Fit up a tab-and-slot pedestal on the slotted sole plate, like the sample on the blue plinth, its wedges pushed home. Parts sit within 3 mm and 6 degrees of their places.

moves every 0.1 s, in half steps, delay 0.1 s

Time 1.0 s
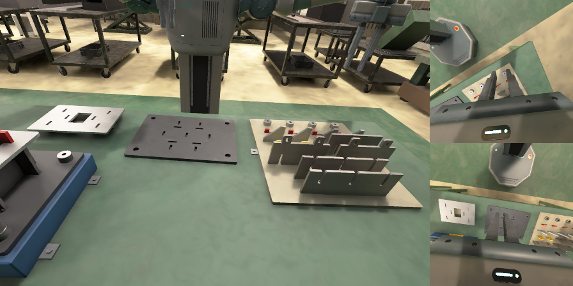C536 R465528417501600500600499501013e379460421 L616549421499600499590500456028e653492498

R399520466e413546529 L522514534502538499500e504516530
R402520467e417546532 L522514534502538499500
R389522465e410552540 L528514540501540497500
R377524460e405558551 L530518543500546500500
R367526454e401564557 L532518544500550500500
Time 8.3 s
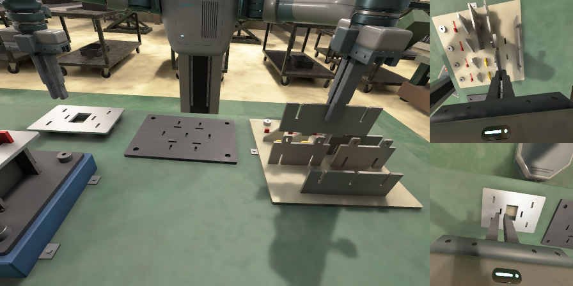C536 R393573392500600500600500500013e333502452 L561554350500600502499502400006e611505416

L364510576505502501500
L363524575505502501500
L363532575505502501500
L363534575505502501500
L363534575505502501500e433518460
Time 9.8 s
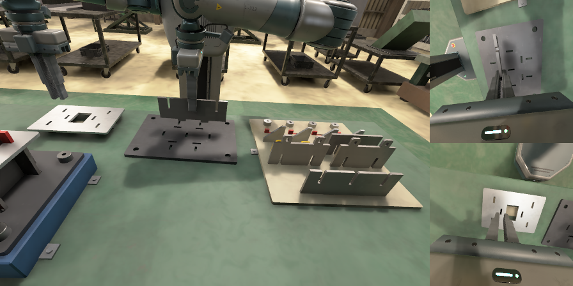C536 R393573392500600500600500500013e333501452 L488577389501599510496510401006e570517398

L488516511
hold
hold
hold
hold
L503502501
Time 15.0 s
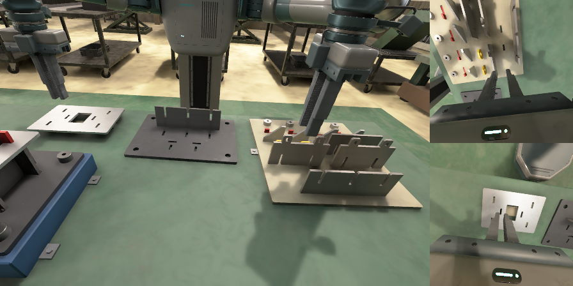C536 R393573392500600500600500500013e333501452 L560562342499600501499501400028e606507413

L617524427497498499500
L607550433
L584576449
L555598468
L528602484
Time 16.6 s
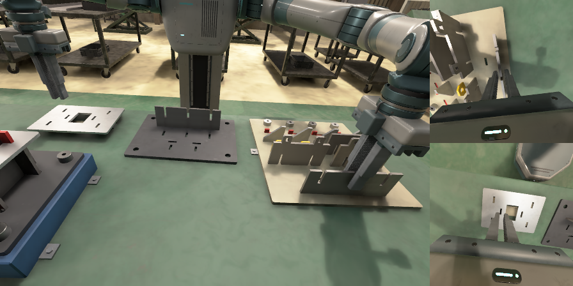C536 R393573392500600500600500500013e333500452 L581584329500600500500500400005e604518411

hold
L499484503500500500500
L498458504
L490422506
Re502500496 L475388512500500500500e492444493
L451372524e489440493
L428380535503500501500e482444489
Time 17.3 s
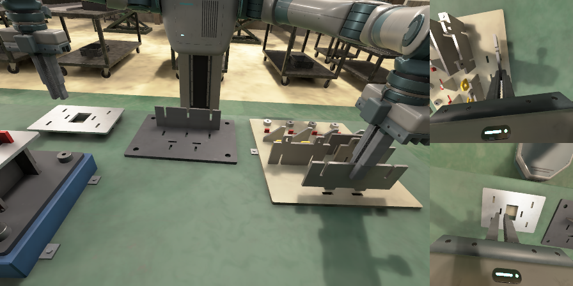C536 R393573392500600500600500500013e333501453 L579574330500600500500500400006e604511411

L405398543e479454487
L390422550504502500500e473464486
L379442554504502500500e470474485
Re503504494 L372458558504502500500e463484480
L368470560504502500500e456492477
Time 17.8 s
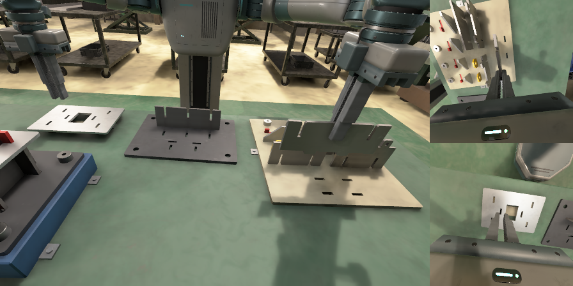C536 R393573392500600500600500500013e333500452 L560557338500600502500502400006e601504409

L367482561505502501500e454498476
L367488561505502501500e447500473
L365492562505502501500e442500471
L365494562e437486472
L367494561504502500500e434476474
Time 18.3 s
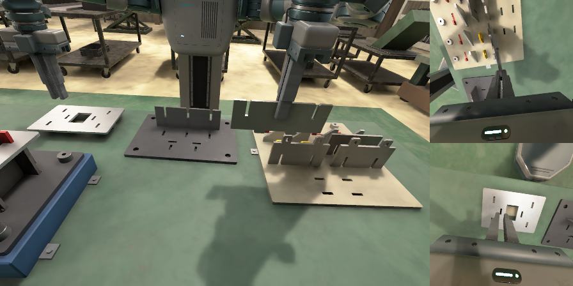C536 R393573392500600500600500500013e333501452 L534555349500600505499505400006e592503405

L367496561505502501500e426478471
L367502561e421484472
L368510560505502501500
L370522559
L378538557504502500500
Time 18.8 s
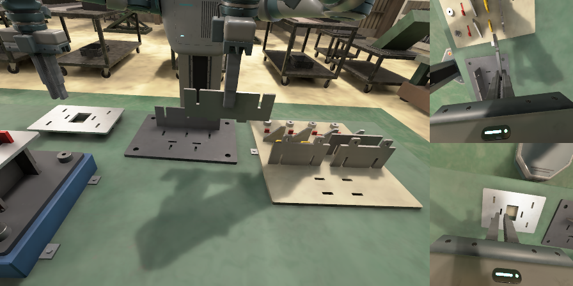C536 R393573392500600500600500500013e333501452 L508556361500600508497508400006e577501400

L386558554
L404574546
L426590536503500501500e446554487
L452590525e462552490
L472578516
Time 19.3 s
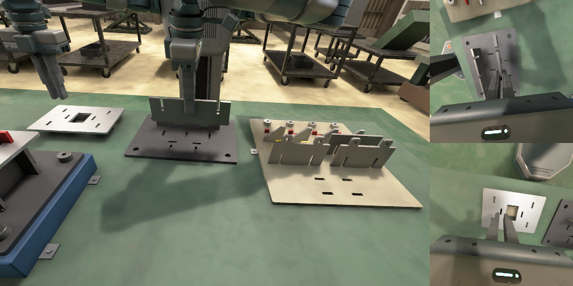C536 R393573392500600500600500500013e333501452 L487570369501599510497510401006e565509396

L489556509
hold
L499510503
hold
hold
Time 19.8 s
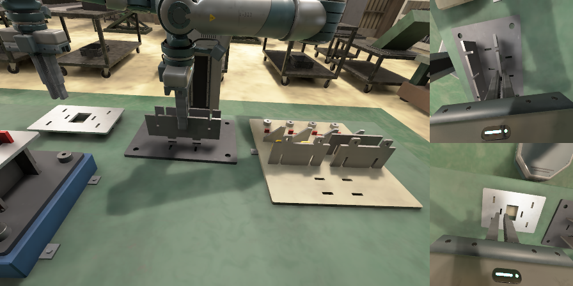C536 R393573392500600500600500500013e333501452 L485580371500599511497511401006e563514396

hold
hold
L504500502
L504506502
L504510502
L504510502
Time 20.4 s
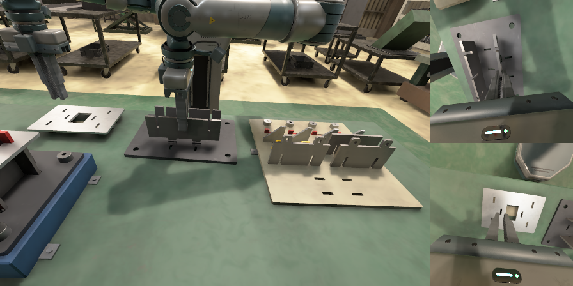C536 R393573392500600500600500500013e333501452 L485581371500599511497511401006e564515396

L503504501
L502500499
L502498496
L501498495
L501498495498502501500
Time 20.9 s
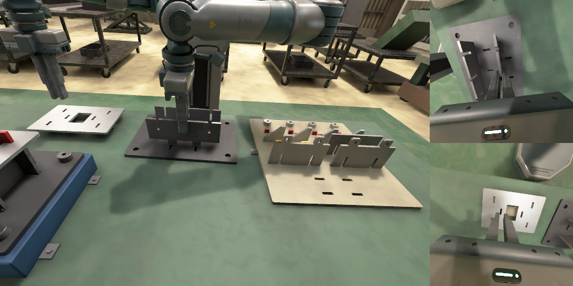C536 R393573392500600500600500500013e333501452 L485582370500599511497511401006e563515396

L502498496496502500500
L502498499491500501500
L502496503487500501500
L503498505485500502500
L501498506485500502500
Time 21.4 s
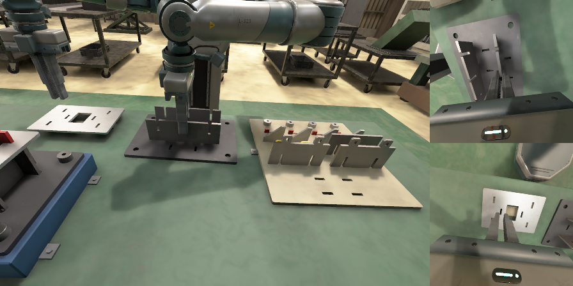C536 R393573392500600500600500500013e333501452 L485583370500600506496506400006e565516396

L501500506488500503500
L501500506491500501500
L503500505
hold
hold
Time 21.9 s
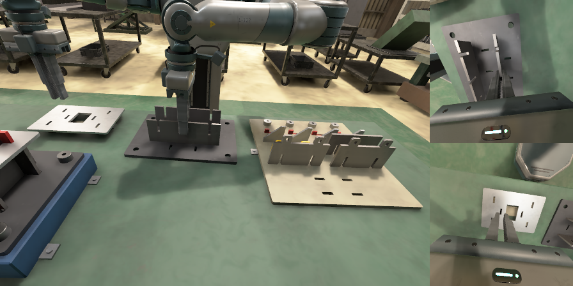C536 R393573392500600500600500500013e333501452 L485584371500600501496501400006e566516397

hold
hold
L502500503498500501512
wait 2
L501500502500500500500
L501494502
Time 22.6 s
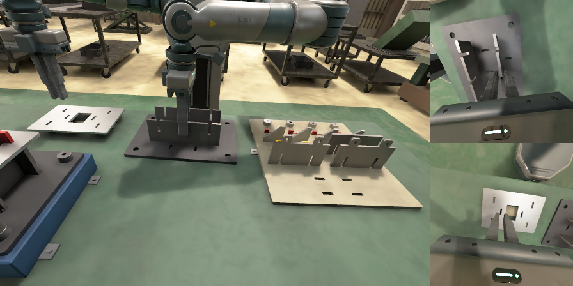C536 R393573392500600500600500500013e333501452 L485584371499600500496500400018e567516397

L501474502
L505448501
L524428498
L546420492500500500510e535450508
L579426484
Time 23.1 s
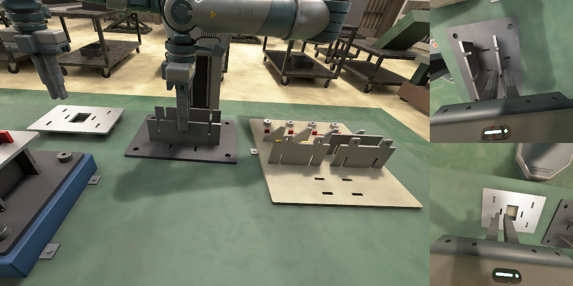C536 R393573392500600500600500500013e333501452 L487577371500600500496500400020e569511397

L605438478500498500500
L626452474
L635462470
L639468468500498500500
L639472468e589488538
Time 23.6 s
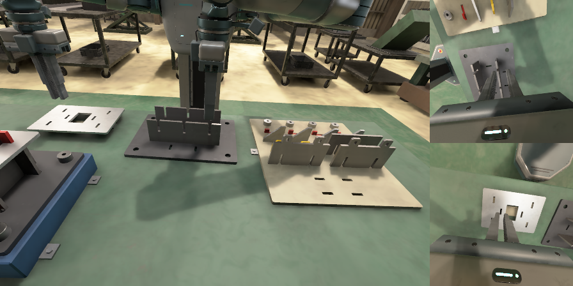C536 R393573392500600500600500500013e333501452 L507567366499600500497500400028e587506402

L640472470e586490540
L640472470500498500500e583486544
L640472470500496500500
L640476470
L640488470
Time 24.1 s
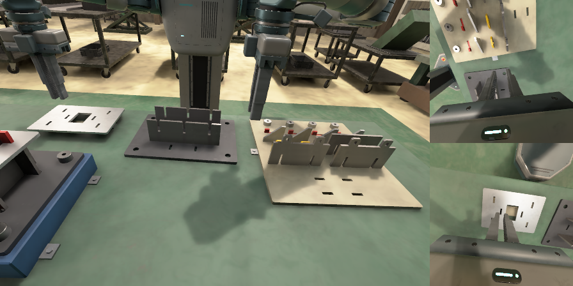C536 R393573392500600500600500500013e333501452 L534562359499600500499500400028e603503411

L635506470499498498500
L617542474
L593574481
L560600488e522544515
L534608494
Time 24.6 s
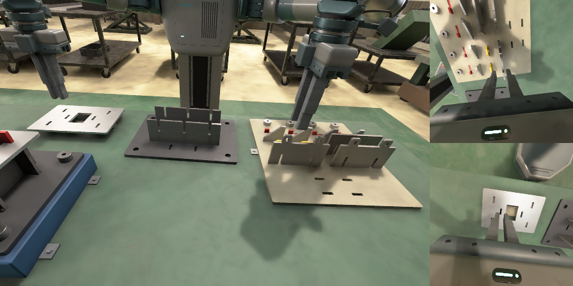C536 R393573392500600500600500500013e333501452 L557567353499600500500500400028e613509418

L513598499
L505576501
L504548502
L502524503500498500500
hold
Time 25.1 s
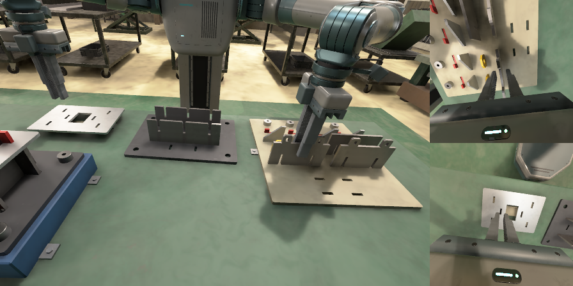C536 R393573392500600500600500500013e333501452 L560584353500600500500500400028e614515418

hold
hold
L501498502500500500472
hold
hold
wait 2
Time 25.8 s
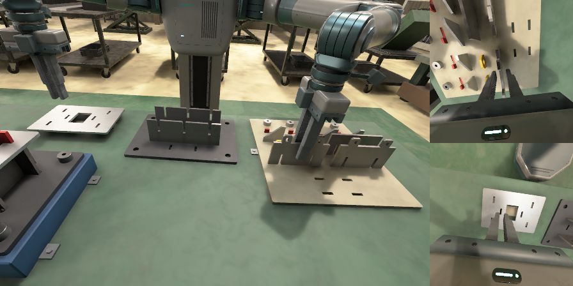C536 R393573392500600500600500500013e333501452 L560584353500600500501500400023e614515418

hold
hold
L499480503
L495454503500498500500
L477422509500490500500
L452398516498478501500
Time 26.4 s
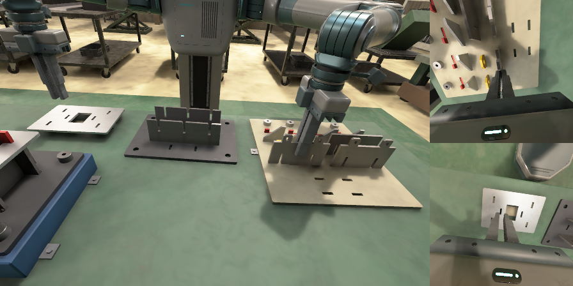C536 R393573392500600500600500500013e333501452 L560581353500600501501501400006e614513418

L427398526500466500500
L409412530500458500500e457456469
L399436533500452500500e450462466
L396454535500450500500
L394468536500450500500
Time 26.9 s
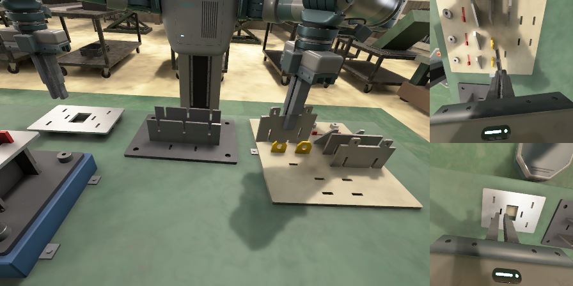C536 R393573392500600500600500500013e333501452 L545565357500600500525500403006e607505413

L394476536500448500500
L395482538500448500500
L394486536500448500500
L394486536500450500500
L394488536498448501500e427486466
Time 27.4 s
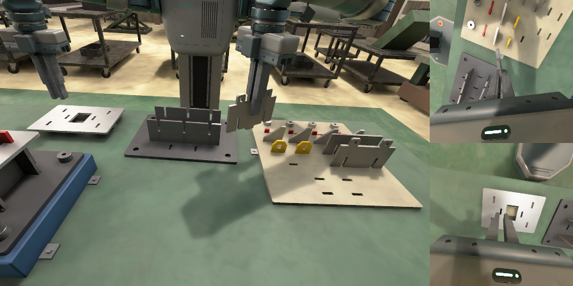C536 R393573392500600500600500500013e333501452 L524562364500600500557500418006e595503406

L394486536498448501500e426484469
L395486538498448501500e419484468
L393488539501448502500e418484471
L395488538501448502500
L394488536501448502500
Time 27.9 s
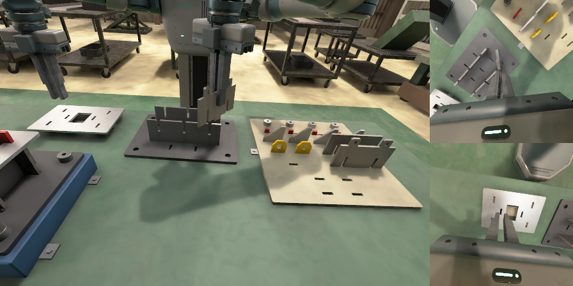C536 R393573392500600500600500500013e333501452 L503560371500600500582499442006e580500401

L396488535498450501500
L394490536498450501500
L395494538498450501500
L398498536500450500500
L402504534500452500500
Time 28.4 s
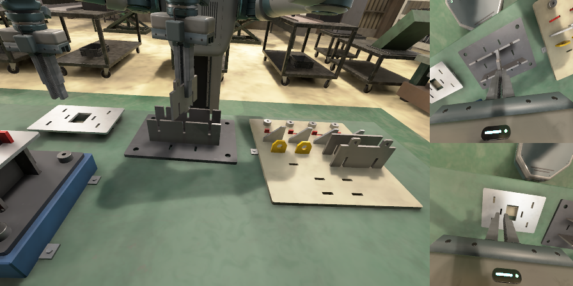C536 R393573392500600500600500500013e333501452 L482559377500600499596499473006e562498397

L419514528501460502500
L441524522499472503500
L467524515499482503500
L484516509
hold
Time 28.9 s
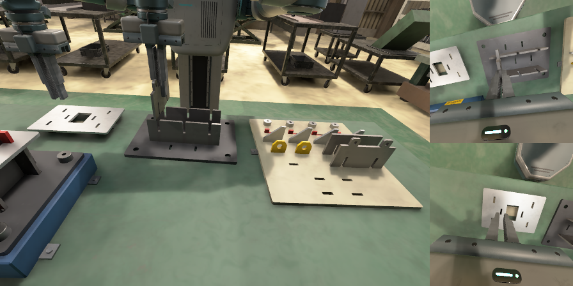C536 R393573392500600500600500500013e333501452 L469563382500600500600500495006e552500396

hold
hold
hold
hold
L504502502
L504510502
